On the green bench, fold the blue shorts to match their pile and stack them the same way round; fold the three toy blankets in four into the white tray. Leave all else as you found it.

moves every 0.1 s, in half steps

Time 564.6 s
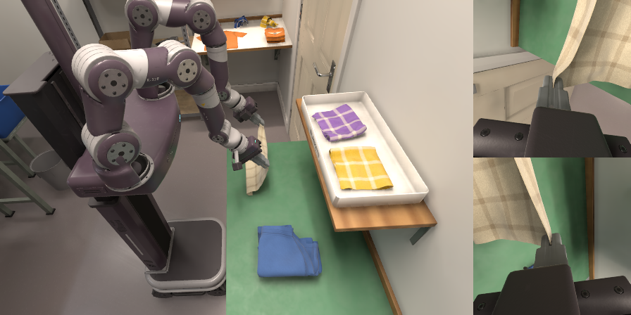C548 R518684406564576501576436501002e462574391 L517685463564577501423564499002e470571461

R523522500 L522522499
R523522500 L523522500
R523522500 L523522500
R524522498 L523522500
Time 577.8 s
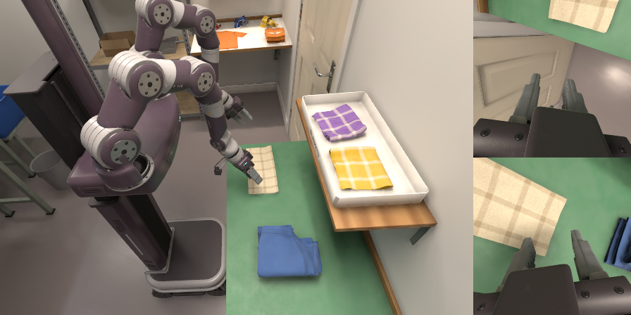C548 R506708410549586488547462420052e468590406 L501699488560580502420560499034e465583486

R497506540519526511504 L497476510500500507504
R498508543519526511500 L495476509500500507500
R498508543519528511504 L497474510500500507500
R499508546519528511500 L495476509499500509500
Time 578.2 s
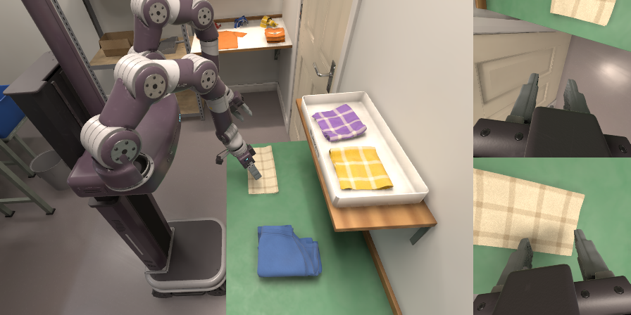C548 R506710419539591491532477408060e469590409 L500694490556583502417556499038e464577486

R498510547519528511505 L497476510
R499516548519526511500 L498476511499500506500
R503522550519526511505 L498474511499500506503
R505528554519528511500 L498472511501500505500
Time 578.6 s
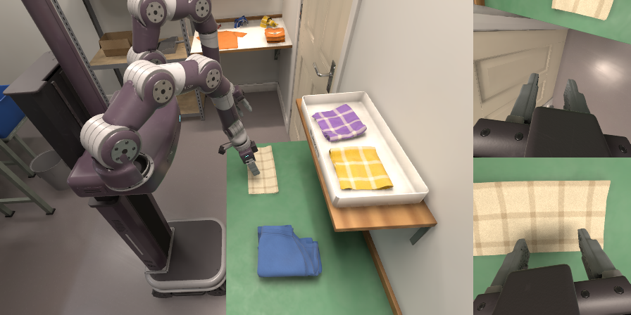C548 R506713428532595495516489402070e472593413 L500690492552585501415552498038e463571486

R506532552518526508500 L499474509
R504522533513516505500 L498484503501500503500
R502506513
R500498500 L497498498
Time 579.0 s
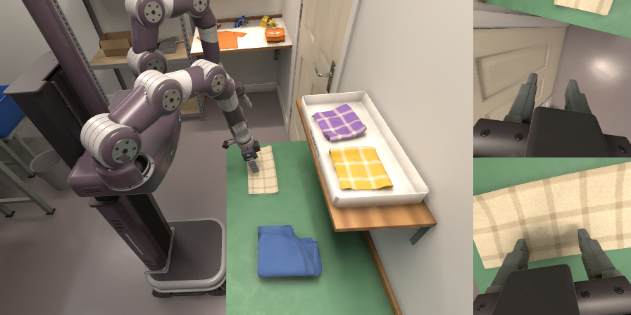C548 R507718437526597500501500400070e474598416 L500686494550587502413550499041e462567485

hold
hold
hold
R498510499
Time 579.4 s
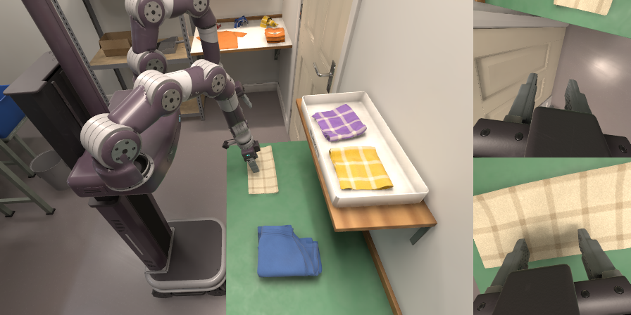C548 R507718437526597500501500400070e474598416 L500686494550587502413550499041e462567486

R498524496
R496528495
R498522496
R498516499
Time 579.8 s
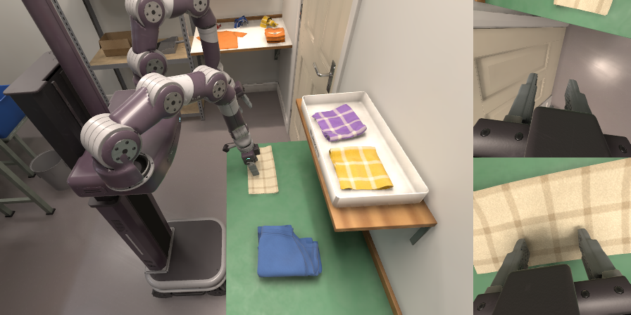C548 R507723436526597500501500400070e474603416 L500686494550587502413550499041e462567486

R498510499
R497506498
R498504496
hold
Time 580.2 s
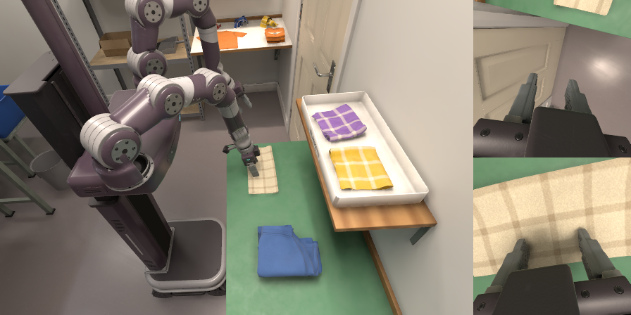C548 R507725436526597500501500400070e474605416 L500686494550587502413550499041e462567486

hold
R499504497500500500494
hold
hold
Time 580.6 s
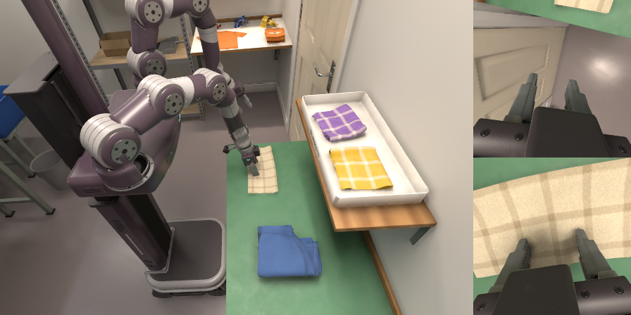C548 R507725436526597500501500400064e474605416 L500686494550587502413550499041e462567486

hold
R498504496500500500495
hold
R497504498500500500495
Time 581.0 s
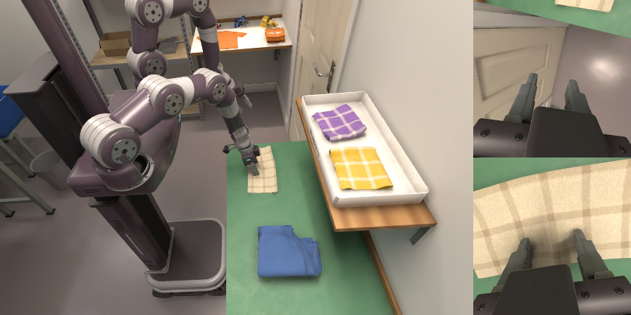C548 R507725436526597500501500400060e474605416 L500686494550587502413550499041e462567486

hold
hold
R498504496500500500494
hold
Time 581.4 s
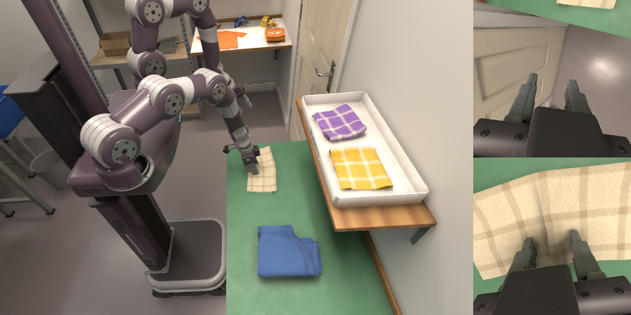C548 R507725436526597500501500400049e474605416 L500686494550587502413550499041e462567486

R498504496500500500497
hold
hold
hold
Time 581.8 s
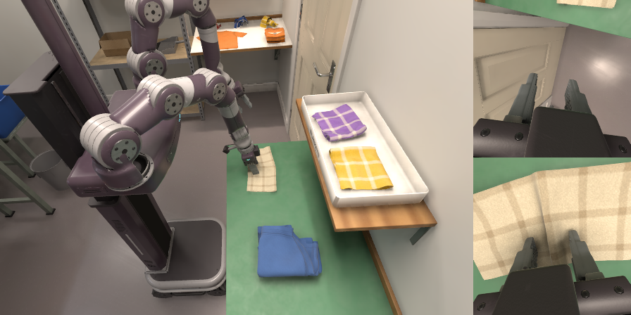C548 R507725436526597500501500400046e474605416 L500686494550587502413550499041e462567486

R498504496500500500494
hold
hold
hold
R498504496500500500495
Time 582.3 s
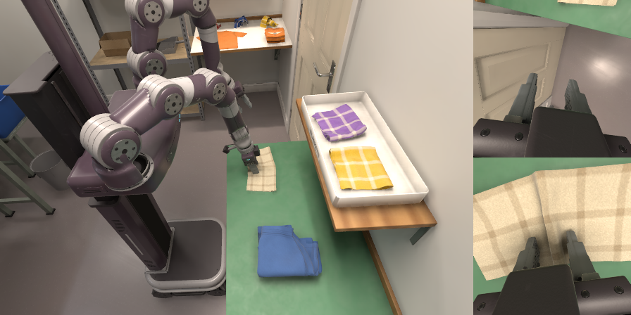C548 R507725436526597500501500400041e474605416 L500686494550587502413550499041e462567486

hold
hold
hold
R498504496500500500494
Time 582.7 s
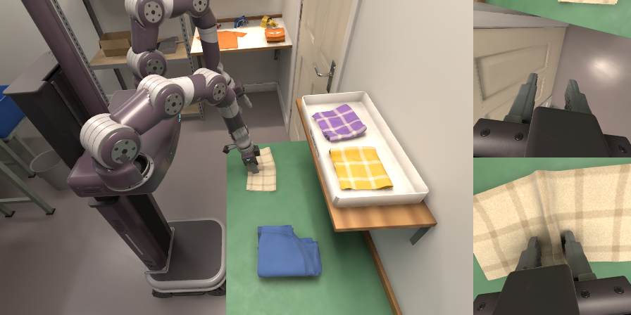C548 R507725436526597500501500400030e474605416 L500686494550587502413550499041e462567486

hold
hold
hold
R498504496500500500495
hold
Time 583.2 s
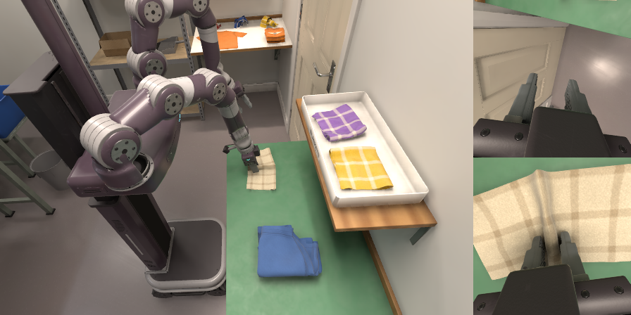C548 R507725436526597500501500400025e474605416 L500686494550587502413550499041e462567486

hold
hold
R498504496500500500495
hold
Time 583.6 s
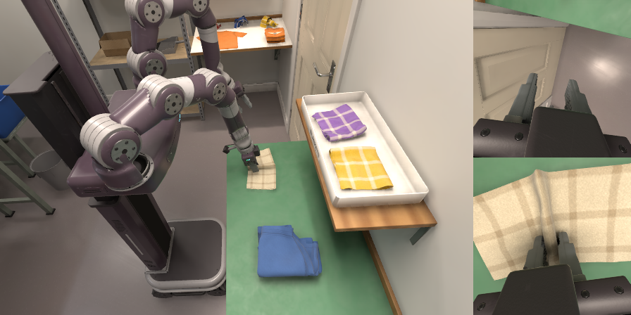C548 R507725436526597500501500400021e474605416 L500686494550587502413550499041e462567486

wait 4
R498504496500500500496
hold
hold
hold
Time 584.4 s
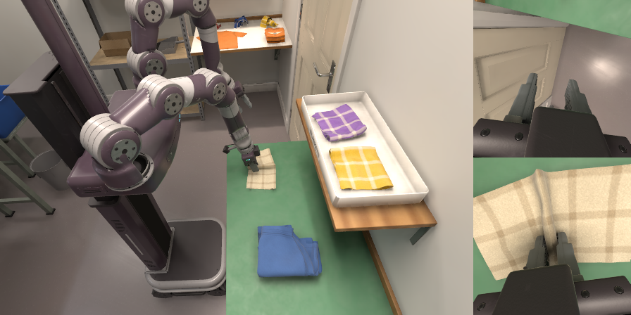C548 R507725436526597501501500400018e474605416 L500686494550587502413550499041e462567486

R498502496500500500495
hold
hold
hold
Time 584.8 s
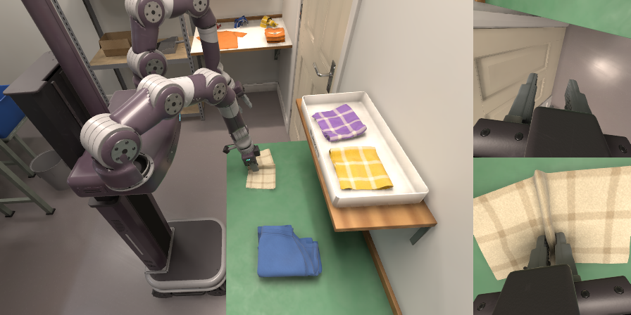C548 R507725436526597501501500400014e474605416 L500686494550587502413550499041e462567486

R498502496500500500496
R498502496500500500504
R498502496498500499509
hold
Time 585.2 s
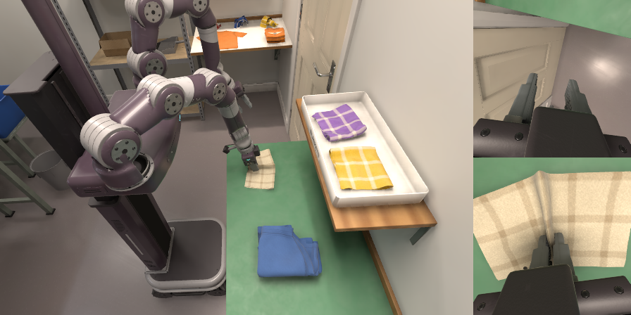C548 R507725436526597500501500400010e474605416 L500686494550587502413550499041e462567486

hold
hold
R498498499
hold
hold
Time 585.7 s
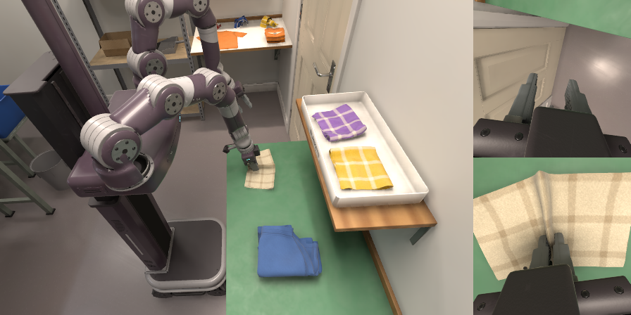C548 R507725436526596500501499400009e474605416 L500686494550587502413550499041e462567486

hold
hold
R499500497500500500495
R499500497500500500495
hold
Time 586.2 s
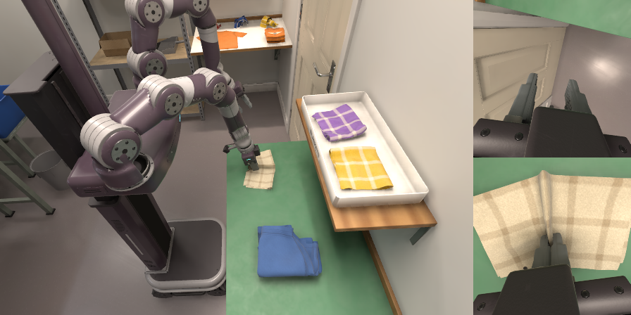C548 R508725437526596500501499400005e474605416 L500686494550587502413550499041e462567486

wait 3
R498496496
R498492496502500501500
R498486496
R497480498
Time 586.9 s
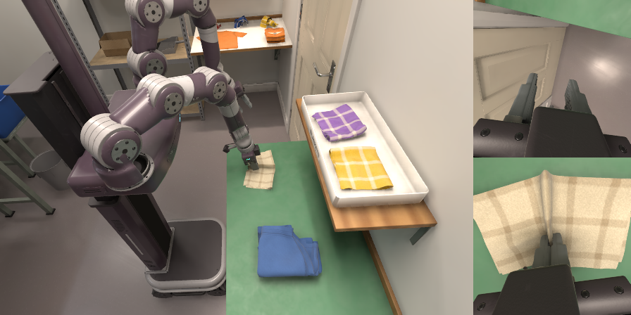C548 R508723436526597501501500400005e474603416 L500686494550587502413550499041e462567486

R497476498
R497474498
R498472496
R499470497
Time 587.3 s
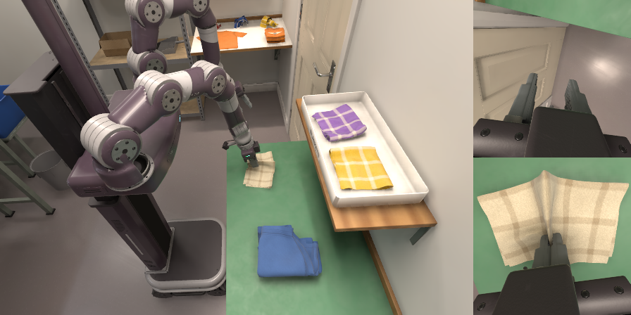C548 R507718436526597501501500400005e474598416 L500686494550587502413550499041e462567486

R499470497
R497474498
R497484498
hold
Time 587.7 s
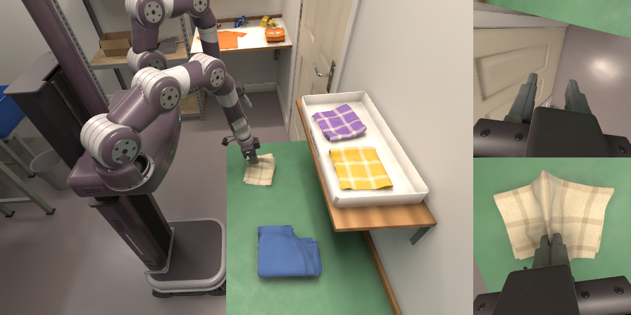C548 R507713436526597501501500400005e474593416 L500686494550587502413550499041e462567486

hold
R498498496
hold
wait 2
R498498499
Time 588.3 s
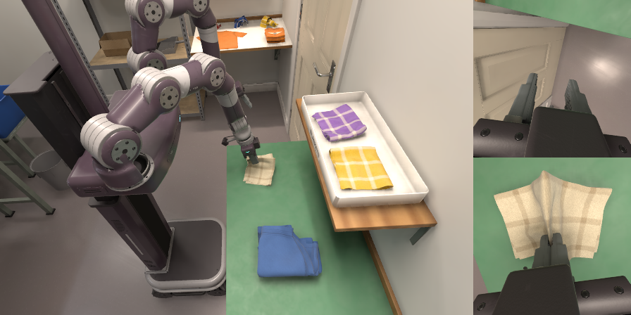C548 R507713436526597501501500400005e474593415 L500686494550587502413550499041e462567486

R498492499e500494500 L498490499e500494500
R498480499e500482500 L498478499e500482500
R499466497e500468500 L498466499e502468501
R499454497e500456500 L498454496e500458500
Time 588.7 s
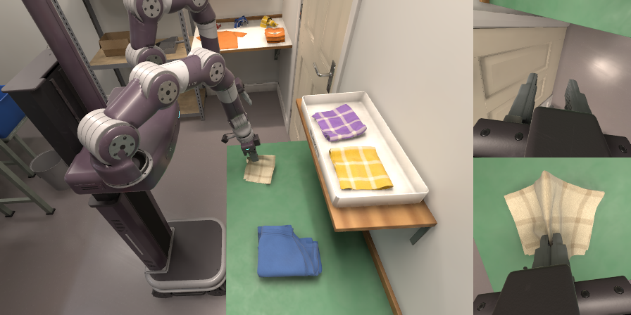C548 R507708436526597501501500400005e474590415 L500681494550587502413550499041e462563486

R498444496e498446499 L498444496e498448499
R497444498e497448501 L499444497e498448499
R498450499e499454502 L498450499e502454501
R497456498e501456503 L498454499e501456503
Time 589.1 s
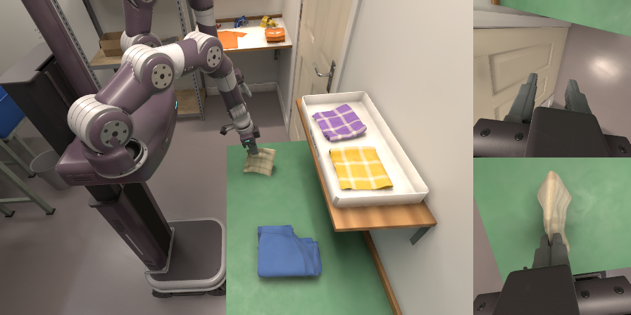C548 R507698436526597500501500400005e474579415 L500670494550587502413550499041e461553485

R498450499e500452500 L498450499e500452500
R498450499e500454500 L499450497e500454500
R498454496e500456500 L498454496e502458501
R496456495e500458500 L498456496e501458503
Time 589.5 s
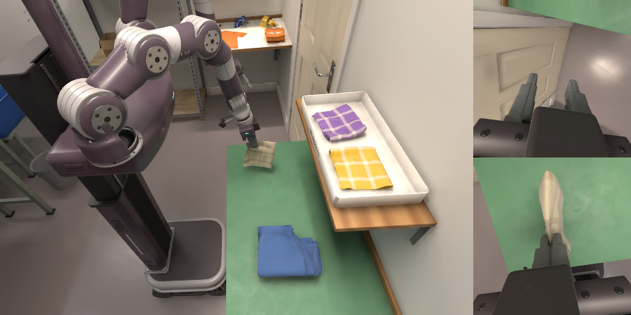C548 R507689436526597501501500400005e474569415 L500662494550587502413550499041e461543485

R499456497e500458500 L498454499e501458503
R498456499e501458503 L498454499e499458502
R497456498e501458503 L498456499e502458501
R498458499e499462502 L497460498e503462502
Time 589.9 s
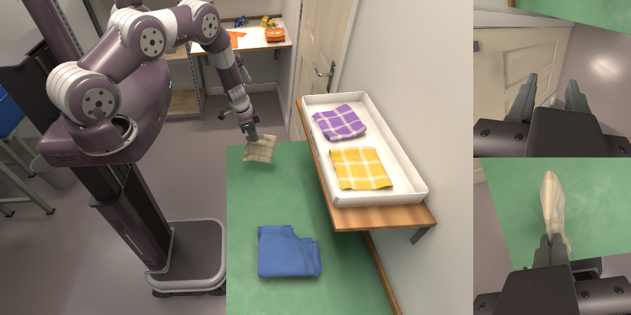C548 R507679436526597500501500400005e474560415 L500651494550587502413550499041e461534485

R499470497e500472500 L498470496e506470506
R498486496e501486503 L498484496e504486505
Re502494501 Le503496502
hold
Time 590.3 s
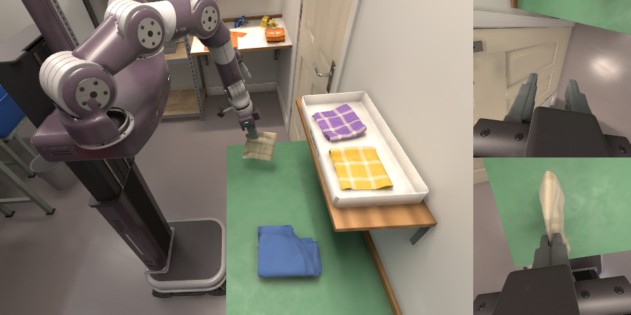C548 R507677436526597501501500400005e474556416 L500649494550587502413550499041e462530486

R498496499
hold
hold
hold
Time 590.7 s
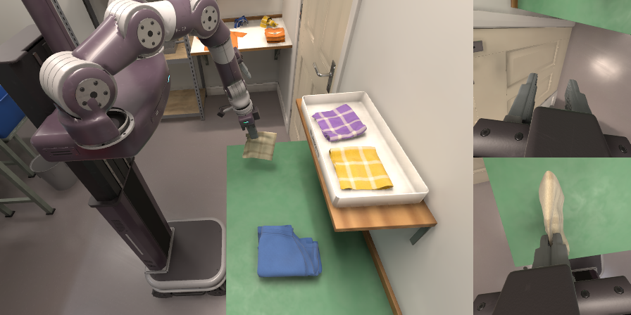C548 R507676436526597501501500400005e474556416 L500649494550587502413550499041e462530486

hold
hold
hold
hold
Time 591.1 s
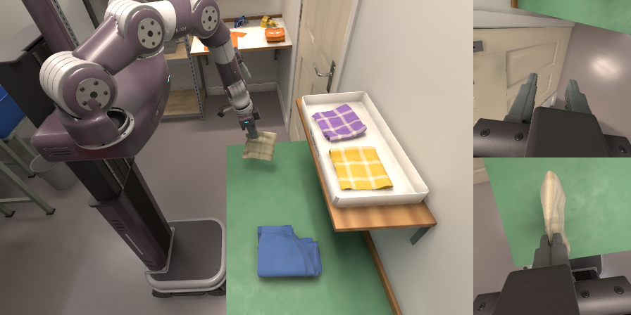C548 R507676436526597501501500400005e474556416 L500649494550587502413550499041e462530486

hold
hold
hold
hold
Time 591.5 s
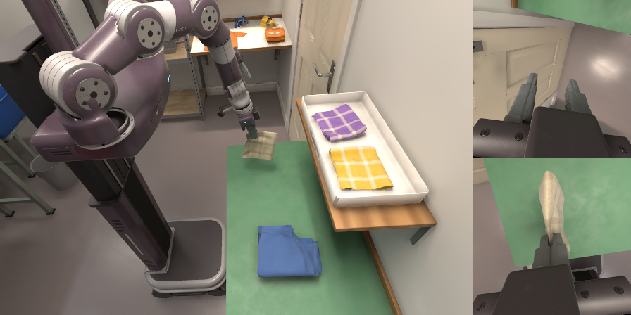C548 R507676436526597501501500400005e474556416 L500649494550587502413550499041e462530486

R504474470498500499500
R511448442498500496500
R514434429498500496500
R512436428497502498500
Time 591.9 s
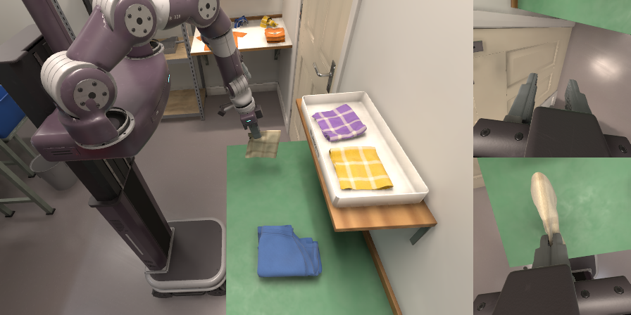C548 R510666426528596500501499400005e475548410 L500649494550587501413550499041e462530486

R511434430494502499500
R510434432495502497500
R509432433495502497500
R507430434
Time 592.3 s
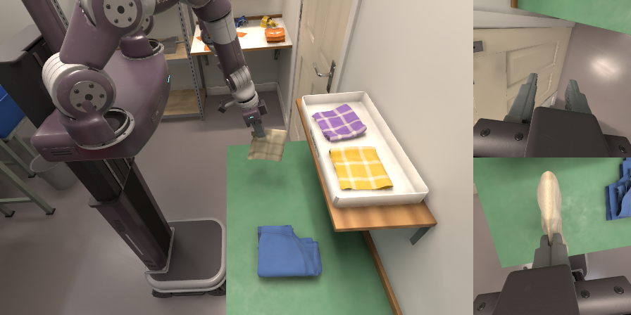C548 R513653413529596497500497400005e476534400 L500649494550587501413550499041e462530486

R504428438494500499500
R504426438494502499500
R505424440494502499500
R503420444495502497500 L498498499
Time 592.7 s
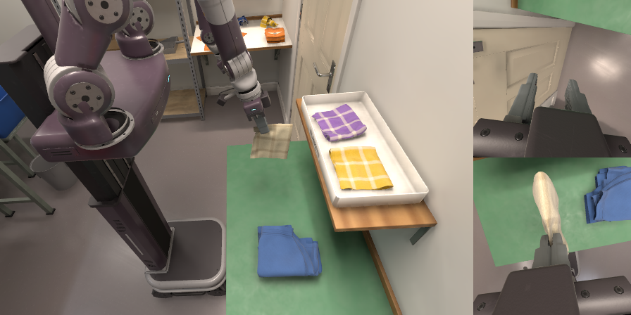C548 R514637401530595494500494400005e474520391 L500649494550587501413550499041e462530486

R502416445
R500414444496502500500
R499414446494502499500
R501416447
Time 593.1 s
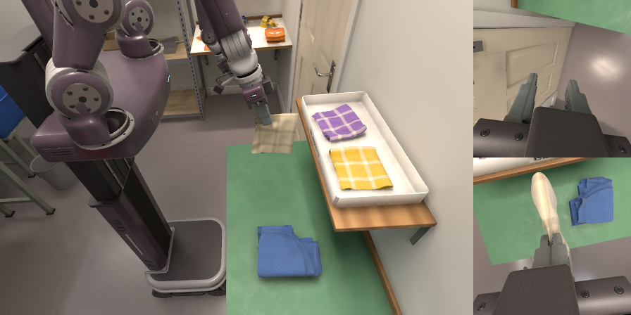C548 R515622392531595491498492400005e469505382 L500649494550587501413550499041e462530486

R501420447494502499500
R502424445
R505430445496502500500
R508434444494502499500
